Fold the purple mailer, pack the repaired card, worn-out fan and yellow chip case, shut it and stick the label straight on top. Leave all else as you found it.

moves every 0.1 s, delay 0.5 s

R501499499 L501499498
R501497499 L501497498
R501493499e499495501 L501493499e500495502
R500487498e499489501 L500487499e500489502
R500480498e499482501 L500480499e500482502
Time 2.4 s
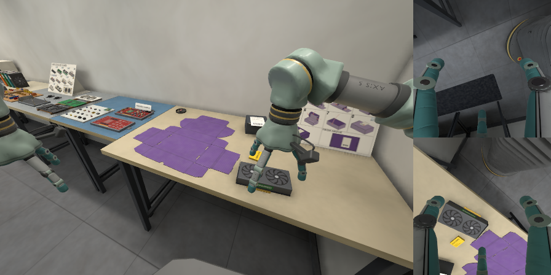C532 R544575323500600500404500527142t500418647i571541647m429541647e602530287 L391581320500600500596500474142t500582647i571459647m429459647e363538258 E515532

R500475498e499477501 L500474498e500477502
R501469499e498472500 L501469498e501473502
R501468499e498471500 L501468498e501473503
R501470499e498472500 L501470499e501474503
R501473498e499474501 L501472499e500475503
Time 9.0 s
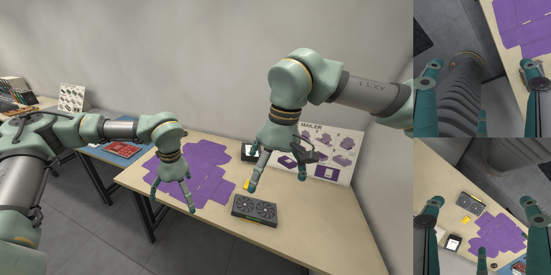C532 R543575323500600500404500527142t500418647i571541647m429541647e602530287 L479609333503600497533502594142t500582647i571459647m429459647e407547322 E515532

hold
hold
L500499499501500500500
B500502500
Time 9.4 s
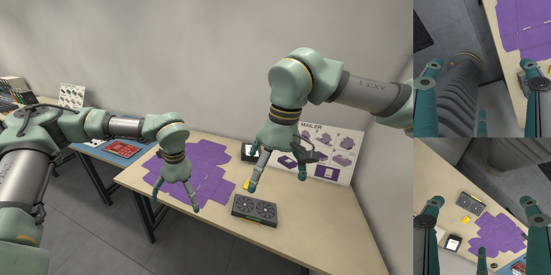C532 R543575323500600500404500527142t500418647i571541647m429541647e602530287 L480609332500600499527501596142t500582647i571459647m429459647e411543323 E515532

B501506498
B503513497
B505520495
B506528493
B507534491
B509541490
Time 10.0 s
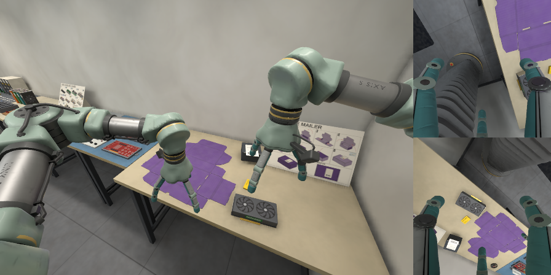C532 R543575323500600500404500527142t500418647i571541647m429541647e602530287 L480609333500600500526500596142t500582647i571459647m429459647e411543323 E515532

B510546489
B511551488
B512556486
B513560485
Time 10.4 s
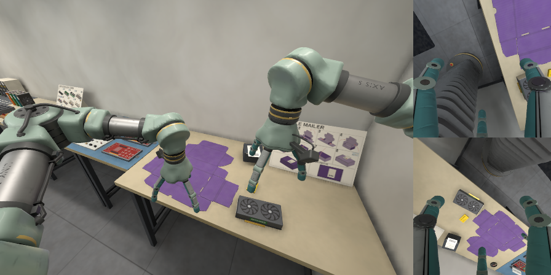C532 R543575323500600500404500527142t500418647i571541647m429541647e602530287 L480609333500600500526500596142t500582647i571459647m429459647e411543323 E515532

B514563484
B515565484
B515568484
B515569483
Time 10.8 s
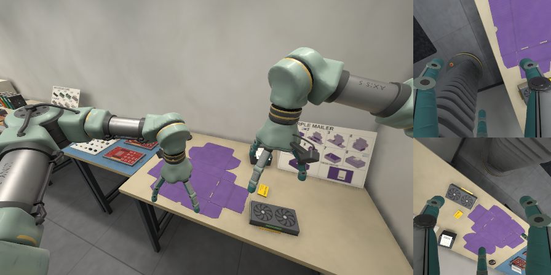C532 R543575323500600500404500527142t500418647i571541647m429541647e604530286 L480609333500600500526500596142t500582647i571459647m429459647e413543322 E515532

B515569483
L500498498 B515568483
B515567483
B515565484
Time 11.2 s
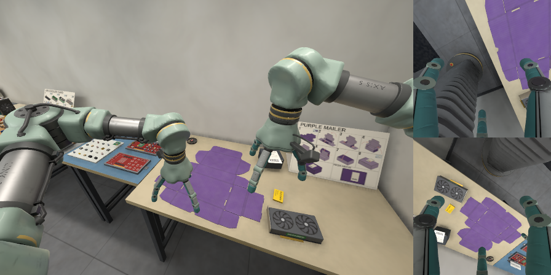C532 R543575323500600500404500527142t500418647i571541647m429541647e605530286 L480609333500600500526500596142t500582647i571459647m429459647e413543322 E515532

B514563485
B513559486
B512555486
B511550487
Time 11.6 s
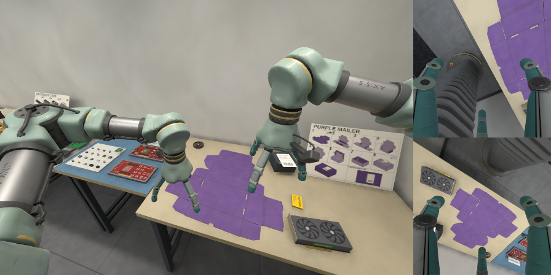C532 R543575323500600500404500527142t500418647i571541647m429541647e605530286 L480609333500600500526500596142t500582647i571459647m429459647e414543321 E515532

B510545489
B509539490
B507533492
B505527493
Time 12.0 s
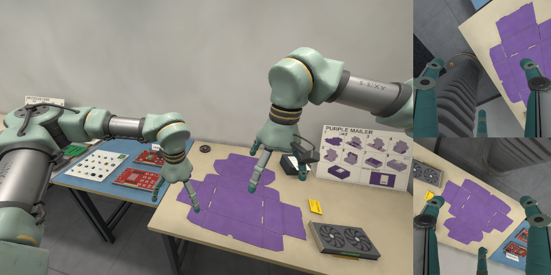C532 R544575323500600500404500527142t500418647i571541647m429541647e605530285 L481609332500600500526500596142t500582647i571459647m429459647e414542321 E515532

B504520495
B503512497
hold
hold
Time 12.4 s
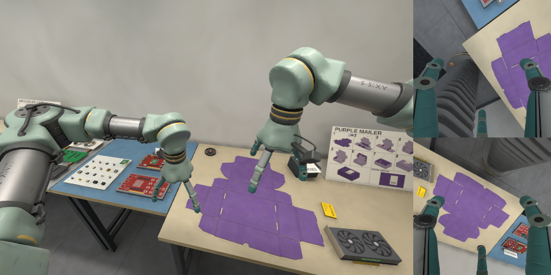C532 R544575323500600500404500527142t500418647i571541647m429541647e605530285 L481609332500600500526500596142t500582647i571459647m429459647e413542322 E515532

hold
hold
hold
hold
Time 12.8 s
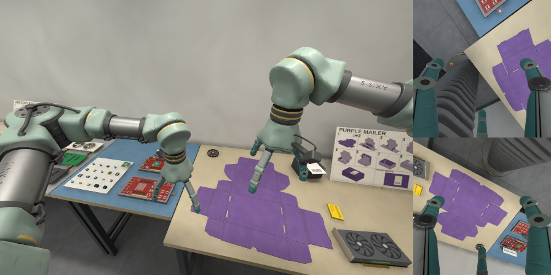C532 R544575323500600500404500527142t500418647i571541647m429541647e604530286 L481609332500600500526500596142t500582647i571459647m429459647e413542323 E515532

hold
hold
hold
hold
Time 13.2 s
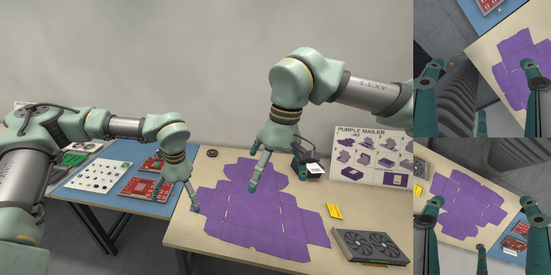C532 R543575323500600500404500527142t500418647i571541647m429541647e601530287 L480609333500600500527500596142t500582647i571459647m429459647e410542324 E515532

E491507
E468528
E436555
E411577
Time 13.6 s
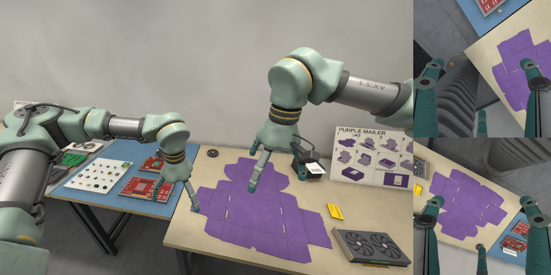C532 R543575323500600500404500527142t500418647i571541647m429541647e602530286 L480609333500600500526500596142t500582647i571459647m429459647e411543323 E515532

E403582
E420568
E450542
hold
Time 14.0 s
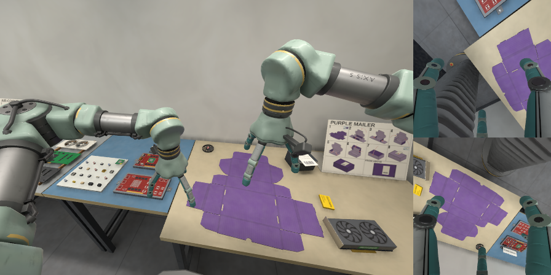C535 R537573326500600500402500521142t500418647i571541647m429541647e598528293 L474607331500600500520500598142t500582647i571459647m429459647e405541318 E511535

hold
hold
hold
hold
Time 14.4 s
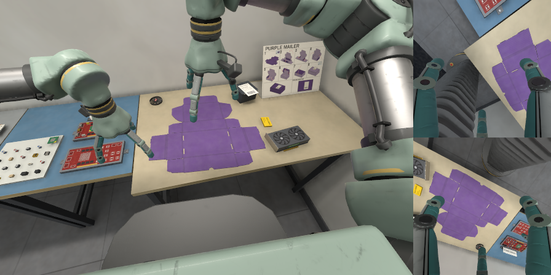C553 R499566335500600500401500484142t500418647i571541647m429541647e567521326 L438600318500600500484500599142t500582647i571459647m429459647e378534280 E490553

hold
Lt500497502i498501501m502501501
Lt500473509i489505505m510506505
Lt500440509i470515510m529517510
Lt500414496i450525508m548528508
Lt500410475i452524504m546527504
Lt500441474i468516500m531518500
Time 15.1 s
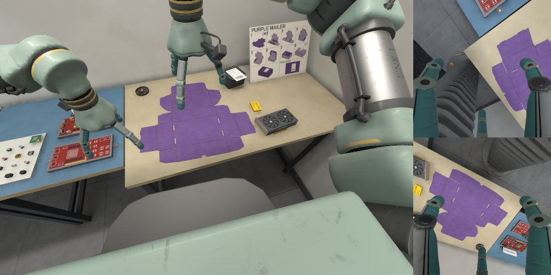C555 R493565335500600500402500479142t500418647i571541647m429541647e562520330 L433599315500600500479500598142t500582647i571459647m429459647e376533275 E487555

Lt500471482m514509499
Lt500493494i494503499m506504499
Lt500504503i493505494m507504494
Lt500518512i495505480m506503480
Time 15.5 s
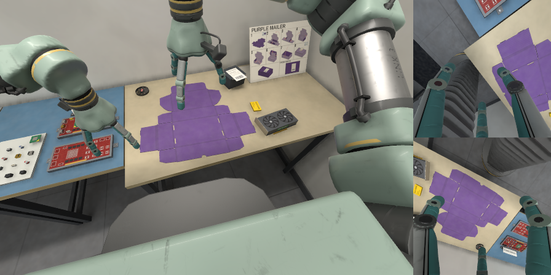C555 R493565335500600500402500479142t500418647i571541647m429541647e562520330 L433599315500600500479500598075t500527657i546471656m453473656e376533275 E487555

Lt500523513i498505462m503501462
Lt500524511i507500462m495497462
Lt500519508
Lt500517508i502496485m498496486
